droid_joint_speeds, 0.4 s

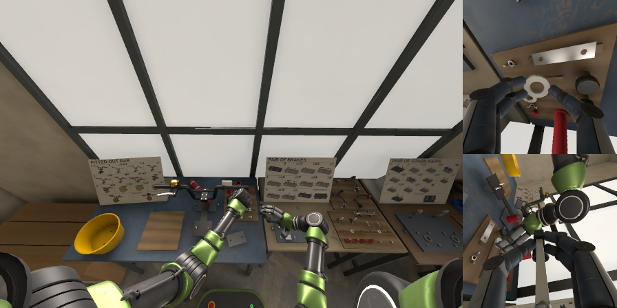R joints 25 -7 99 52 -97 -83, 468 -154 968, 41 91 3, 12 -8 99, 10, tips 0 -14 145, 12 13 146, -12 12 146. L joints -34 16 76 -31 -86 -69, 553 -52 839, 19 -29 -94, 36 91 -21, 33, tips 0 22 145, 12 -30 146, -12 -27 146. Torso joints 693. Base. Camera 115 -1 1703, 72 1 -69, 1 -100 0

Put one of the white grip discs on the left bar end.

[-0.26, 0.36, -0.12, -0.06, 0.02, 0.00, 1.00, 0.000, 0.011, -0.010, 0.000, -0.010, -0.006, 0.000, -0.009, -0.006, 0.25, -0.18, 0.31, 0.71, -0.29, 0.79, 0.86, 0.000, 0.000, 0.000, 0.000, 0.000, 0.000, 0.000, 0.000, 0.000, 0.000, 0.000, 0.000, 0.000]
